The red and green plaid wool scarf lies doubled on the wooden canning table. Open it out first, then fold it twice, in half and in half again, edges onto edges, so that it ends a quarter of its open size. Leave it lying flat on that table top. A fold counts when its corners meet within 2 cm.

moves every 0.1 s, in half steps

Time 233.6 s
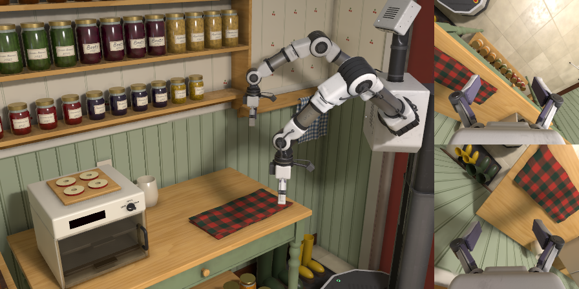C521 R542664739500600500483500401096e613574737 L557688599500600500483500401096e608576581

R503498503500500500496 L503498503500500500496
R514498512498500499500 L488498511500506503500
R531498528496500499495 L464496527501516506493
R553500549 L438496547501524508500
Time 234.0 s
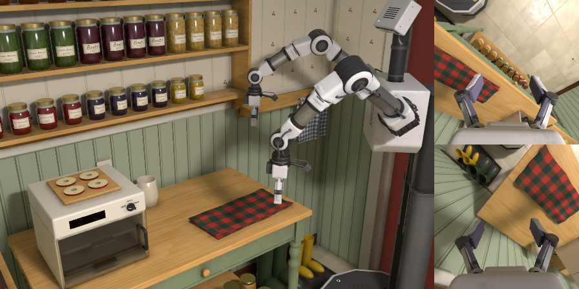C521 R545664741501600499483499401088e614572738 L552688602498600501477500403088e606575584

R567500566499500502496 L416498563501526508496
R575502573 L404500571501526508500
R578500572503500500496 L400500570502526510496
R577500570503500500500 L398500569505528509500
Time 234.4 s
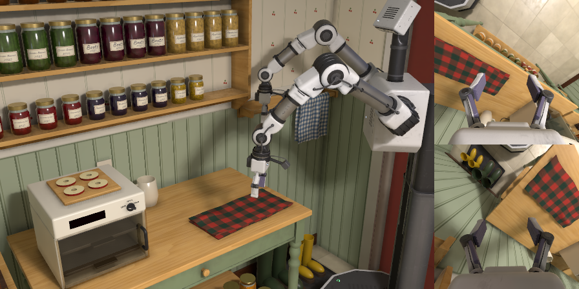C521 R558664754500600499483499401080e621563745 L534688615494600502461499408080e594576605

R576500568504500501500 L401500569505528509500
R570502563504500501500 L401500569505528509500
R561502558504500501500 L401502571505526509500
R542502540 L400502573505526509500
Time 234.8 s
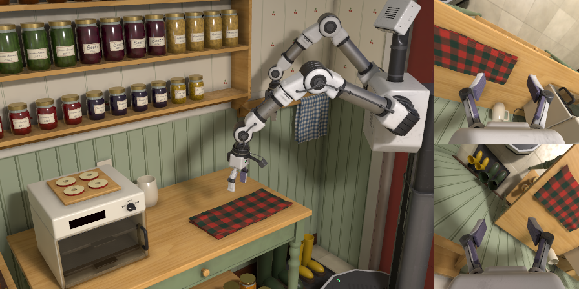C521 R570665765498600501484500401080e627556754 L516689627490599506446500416080e585585620

R522500521503500500500 L399504572505526509500
R506500505 L402504567505528509500
L409504562505528509500
L423502555506526508500
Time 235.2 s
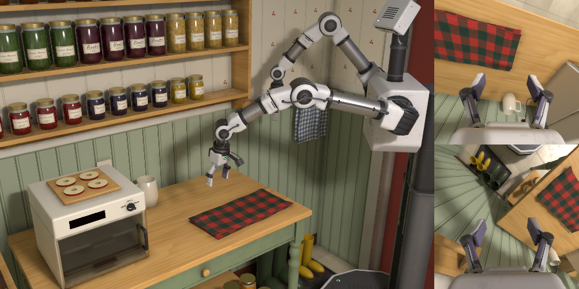C521 R572665767498600502483501401080e628555755 L497690640487599510432499427080e578601631

R504498501 L436502546506526508500
L458500532506520508500
L482498516
L499496504
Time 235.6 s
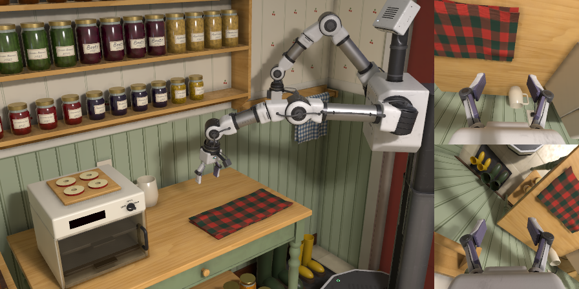C521 R572665767498600502484501401080e629554756 L489690646486598515424499435080e574618635

hold
R503498500
hold
hold
hold
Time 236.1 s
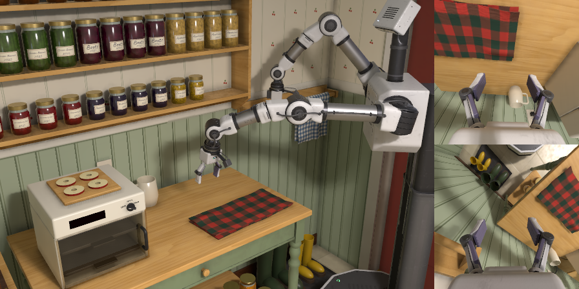C521 R572665767499600502484501401080e629555756 L489690646485598515424499435080e575617635

R504498501
hold
hold
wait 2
R502506501e493514502 L507506501e499526502
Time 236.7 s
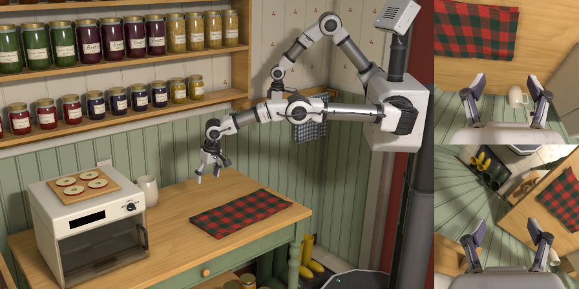C521 R572665767498600502484501401080e629554756 L489690646485598515424499435080e575617635

R502516501e493524502 L507516501e499536502
R502530501e493538502 L507530501e499550502
R503542500e493548502 L506540499e499560502
R503554500e490556502 L506552499e499570502
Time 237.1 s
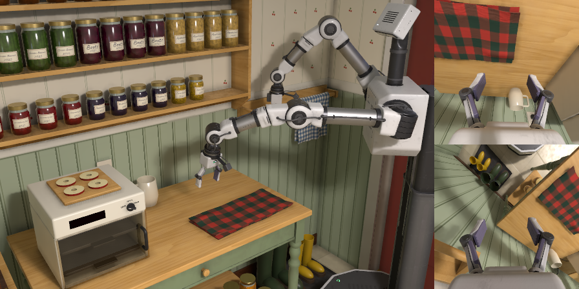C521 R572670767498600502484501401080e628560756 L489696646485598515424499435080e574623635

R504560501e487560503 L507558501e497576503
R503556503e489558504 L507554501e497572503
R504550501e492556504 L507548501e499566502
R503546500e493554502 L507544501e499564502
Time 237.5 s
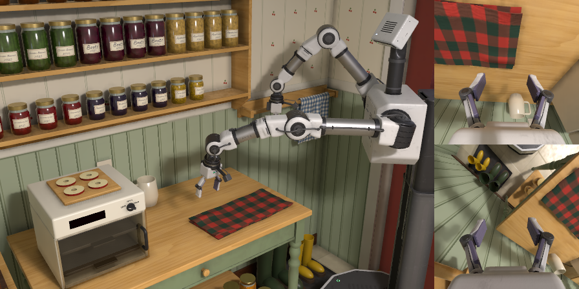C521 R572681767499600502484501401080e628570756 L489706646485598515424499435080e574633635

R503546500e493554499 L507544501e499564502
R503546500e492554501 L507546501e499566502
R502544501e493552502 L507544501e499564502
R502544501e493552502 L507544501e499564502
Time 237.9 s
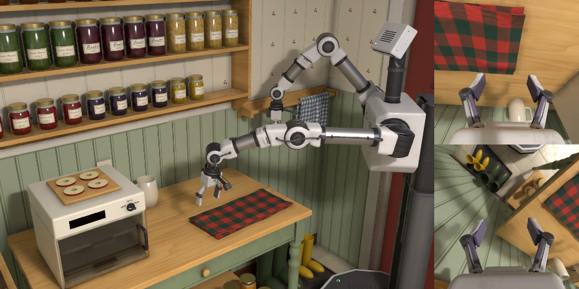C521 R572690767499600502484501401080e628579756 L489715646485598515424499435080e574642635

R503546500e493552502 L507544501e499562502
R504546501e493552502 L507544501e499564502
R503542500e494550501 L506542499e499562502
R502542501e495550503 L506540499e499562502
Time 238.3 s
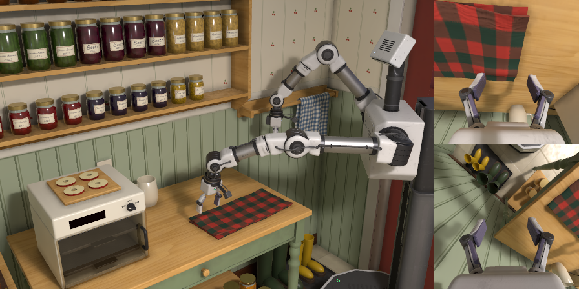C521 R572699767499600502484501401080e628587756 L489724646485598515424499435080e574651635

R503544500e494552501 L506542499e499562502
R503546500e493554502 L507544501e499562502
R503542500e496552502 L507542501e499560502
R502532501e502546501 L507532501e499552502
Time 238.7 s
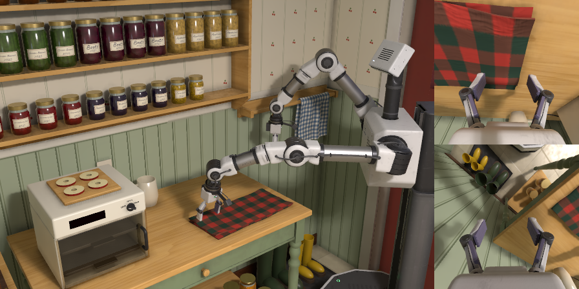C521 R572707767499600502484501401080e628596756 L489733646485598515424499435080e574660635

R503518503e500532503 L506518499
hold
hold
R503500500 L507498501
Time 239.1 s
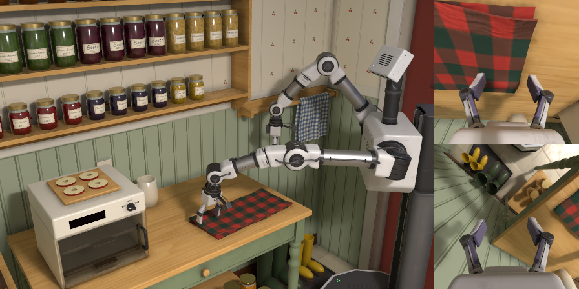C521 R572709767498600502484501401080e629599756 L489735645485598515424499435080e574663635

hold
hold
hold
L506502502502502501500
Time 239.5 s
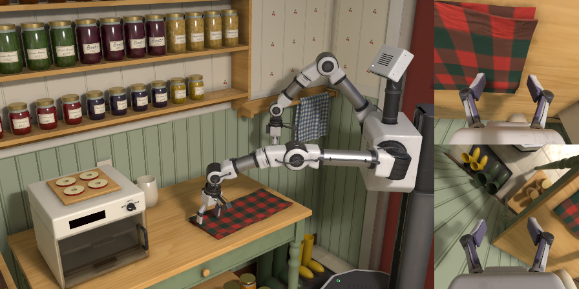C521 R572710767499600502484501401080e629599756 L489735646485598515424499435080e574663635

L503506503505504504500
L503510503506506505500
L502510501508506506500
L503510503506506505500
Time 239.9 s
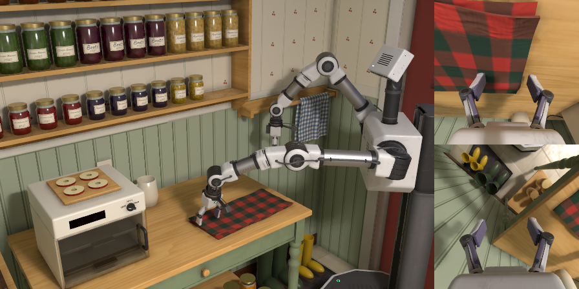C521 R572710767499600502484501401080e629599756 L489737646483597520422499437080e574662634

L502510501507506504500
L503512503507506504500
L502512501508504506500
L503512503
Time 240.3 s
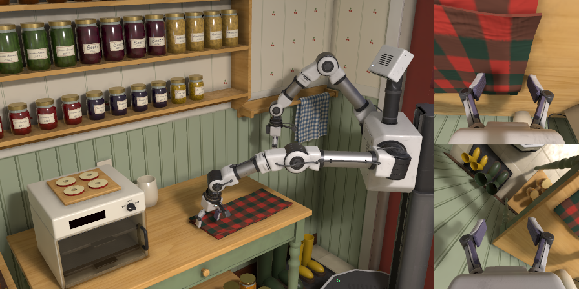C521 R572710767499600502484501401080e629599756 L488740646481595525420500440080e574664632

L504510501503502503500
L504510501
L506512499
L504512501
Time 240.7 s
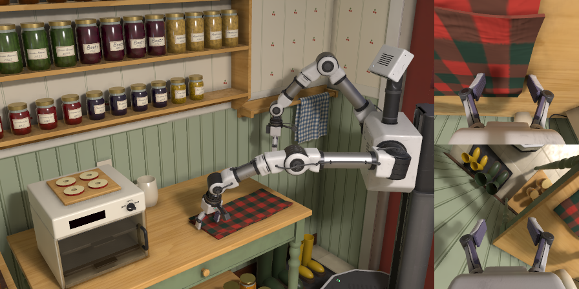C521 R572710767498600502484501401080e629599756 L488742646481595526419500441080e574666632

L506498499
hold
L504496501
hold
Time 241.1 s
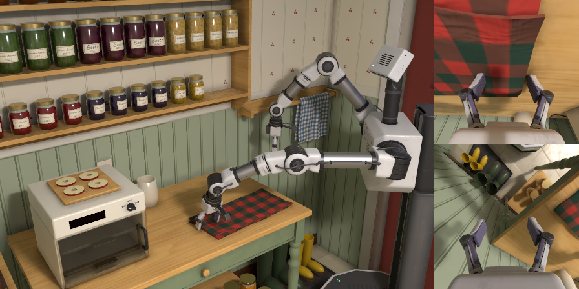C521 R572710767499600502484501401080e629599756 L488742646481595526419500441080e574666632

hold
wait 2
L506498502500500500484
L512494505
L518490507499500502473
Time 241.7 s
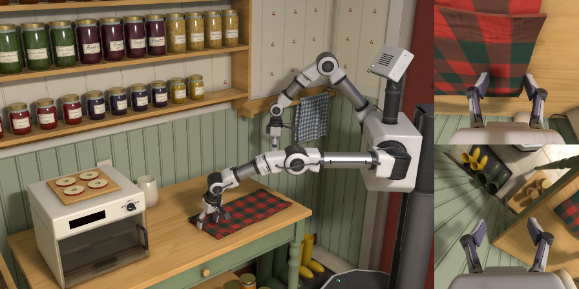C521 R572710767498600502484501401080e629599756 L489741647482595526419500441065e574665632

L521492509
L522492511499500502490
L522496511500500500490
L522494511500500500490
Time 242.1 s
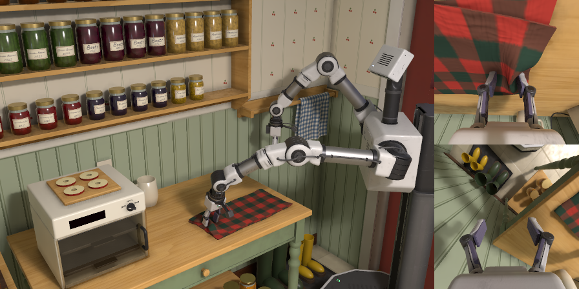C521 R572710767499600502484501401080e629600756 L492740648481595525420500441038e575657633

L521494512500500500490
L523496514500500500490
L520498514500500500490
L520498514500500500490
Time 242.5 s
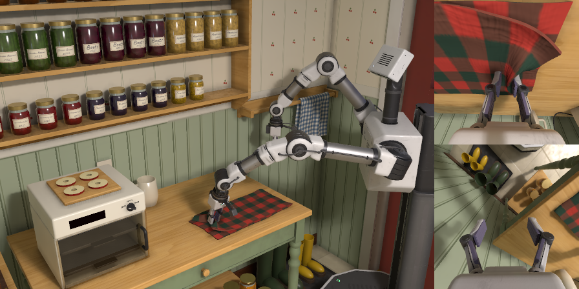C521 R572710767499600502484501401080e629599756 L496740651481595526420500441018e576651634

L514496509500500500491
L507492504500500500493
L504488501500500500495
L503478500
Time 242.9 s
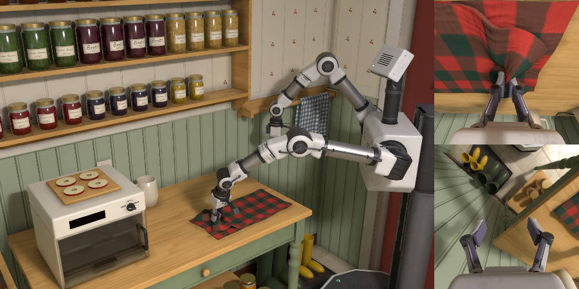C521 R572710767499600502484501401080e629599756 L497739652481595526420500440005e577649634

L503466500
L503458500
L503468500
hold
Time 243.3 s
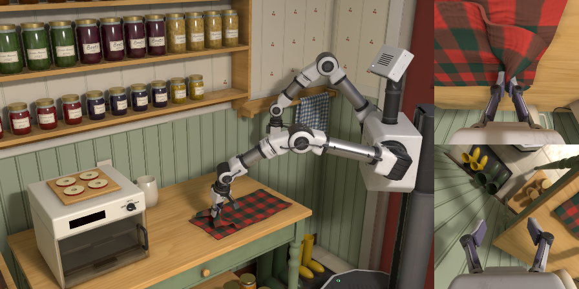C521 R572710767499600502484501401080e629599756 L497733652481595526420500441005e578645634

hold
hold
hold
hold
L504496501
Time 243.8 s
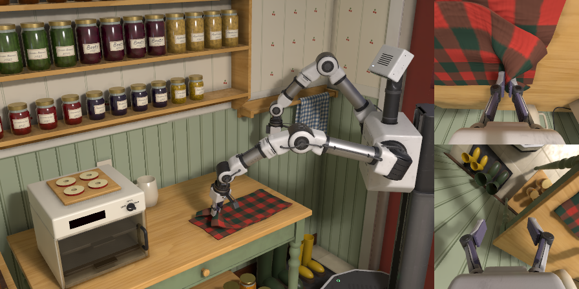C521 R572710767499600502484501401080e629599756 L497733652481595526420500441005e578645634

L506496502
L506496502
hold
hold
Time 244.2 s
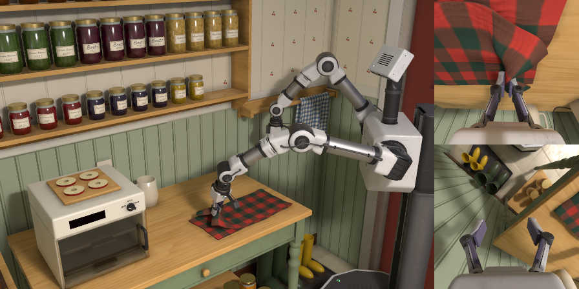C521 R572710767499600502484501401080e629599756 L497732652481595526420500441005e578644634

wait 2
L510476516498496496500
L517454535498490490500
L525428557497488487500
L529418568497486487500
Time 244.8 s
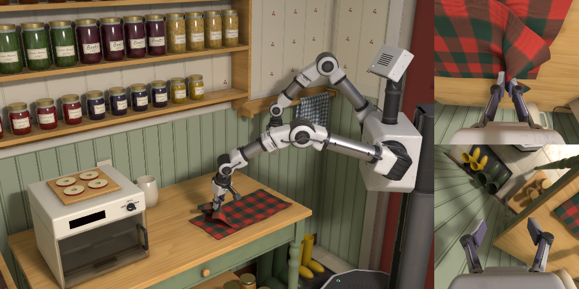C521 R572710767499600502484501401080e629599756 L500726657484596524423503437005e580639638

L532410574500488487500
L533412577500488487500
L532424584502488486500
L530440595502486486500
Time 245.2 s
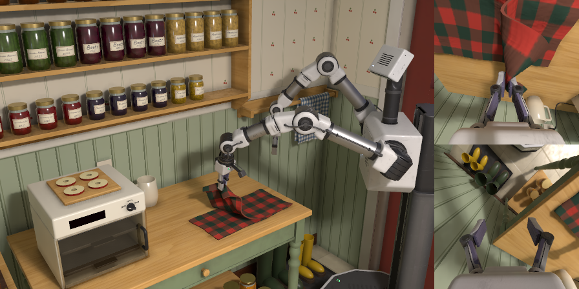C521 R572710767499600502484501401080e629599756 L505710672490597522429508430005e585631647

L528468604502488486500
L528494610502488488500
L534528606503488487500
L537548596503488487500
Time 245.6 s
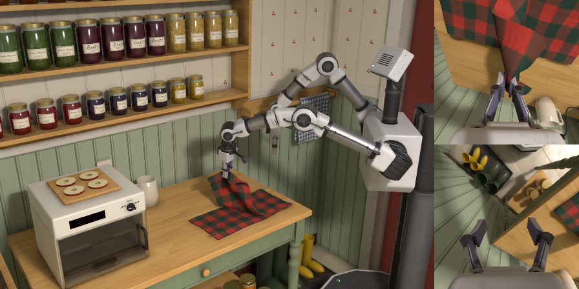C521 R572710767499600502484501401080e629599756 L510707692496598521436514425005e587634659

L542568587503488487500
L544574581503488490500
L545578577503488490500
L545576574505488488500
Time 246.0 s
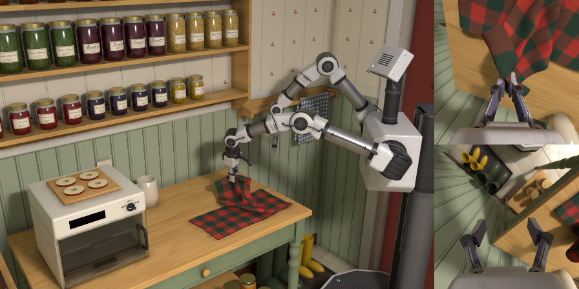C521 R572710767498600502484501401080e629599756 L518721708502597522443519420005e587641669

L542570569505488488500
L535560558506488489500
L528546544505488491500
L523534532505488491524
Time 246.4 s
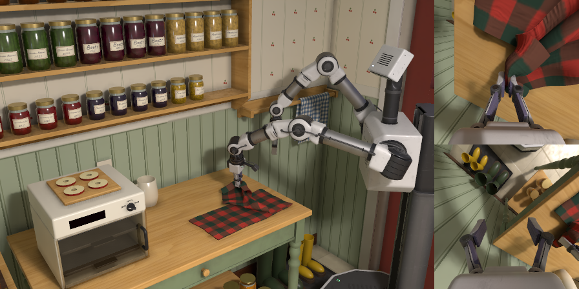C521 R572710767498600502484501401080e629599756 L525733719507597525451525417005e588650676

L513510516505492491500
L506492502505498491540
L499482492506502492540
L499486489505502494540
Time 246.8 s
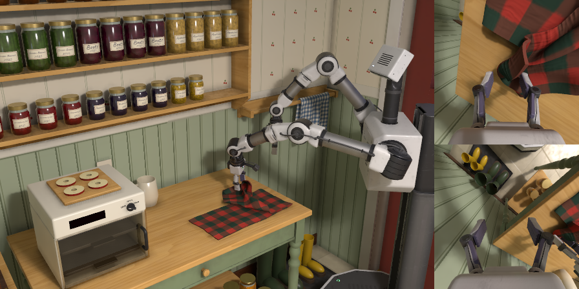C521 R572710767498600502484501401080e629599756 L526734721512595528455530416059e587653675

L501498490505500494531
L502508494504500495500
L506516502504502495500
L511516512504502495500
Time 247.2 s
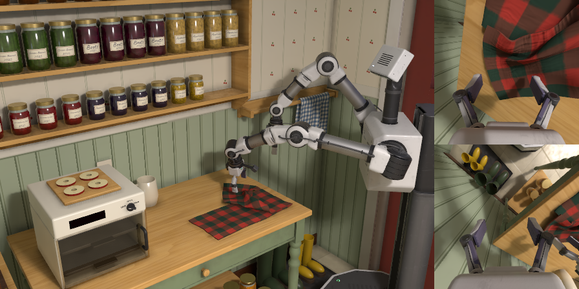C521 R572710767498600502484501401080e629599756 L525735721515594530455534417090e585656674

L521512531
L532504550504500495500
L540498565504502495500
L543496567505502494500
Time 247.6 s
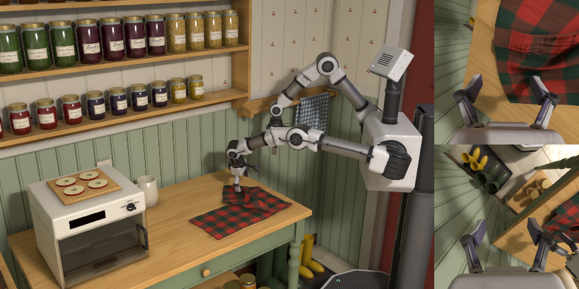C521 R572710767498600502484501401080e629599756 L530736729519593532456537418090e587660678

L540492565505502494500
L535484555506502492500
L526464537506502492500
L516446516505502494497
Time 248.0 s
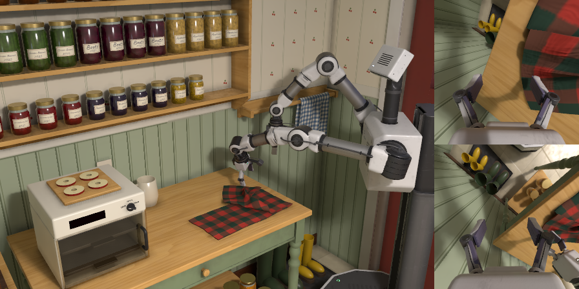C521 R572710767499600502484501401080e629599756 L536734740524591534457541420090e589663683

L500438487502504501500
L489440460498506509495
L474444429494508513500
R499500494 L465450408493508515500
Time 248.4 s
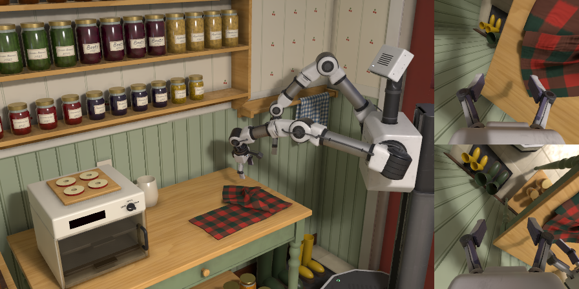C521 R572710767499600501484501401080e629599756 L534723735521592533453539421084e590652681

R483506480 L463468410494508513500
R463516464 L467488423497506510500
R440528447 L471502434496506507500
R430536437498502499500 L474506437496506507497
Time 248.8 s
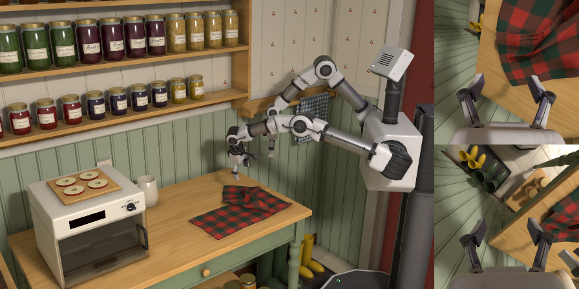C521 R566712762499600502484502401080e624604750 L527719720516594530447534422084e588645674

R423538430 L476506438495506509500
R423536430 L476504438497504510500
R423536430 L475504440498504509500
R423538430 L475506440498504509500
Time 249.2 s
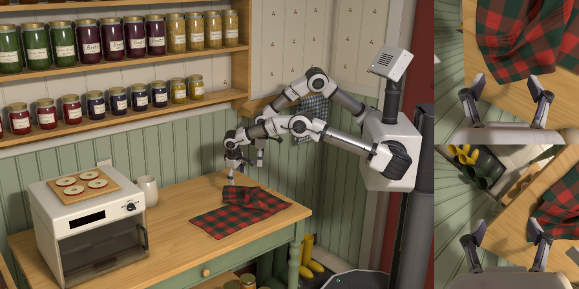C521 R551720750500600502483502402080e614617742 L521721709511595528442529424081e586643668

R423540430499502502500 L476508441498506509500
R424540432 L476508441497506510500
R430542437 L476506441497506510500
R438540443 L475506443496504507500
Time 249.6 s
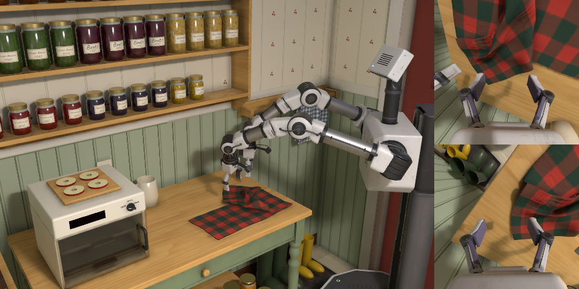C521 R536728737500600502482502402080e605633737 L516722698507596526438525426081e584643662

R447538454 L475506443496504507500
R457532464499502502500 L475506443498506509500
R474520478 L473506441498506509500
L476506441498506509500
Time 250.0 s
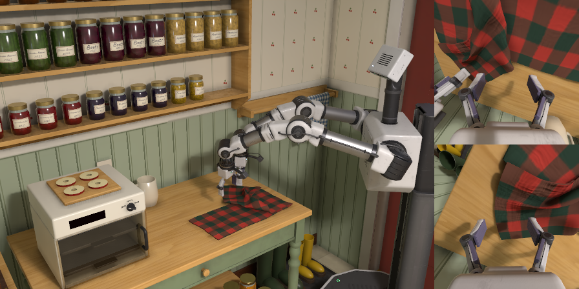C521 R527734730500600501481501402080e600647737 L510724687503597525434521428081e581644656

R501500498499500502500 L476506441498504509500
L475506443497506510500
R504498501 L475506443497506510500
L474506444498506509500
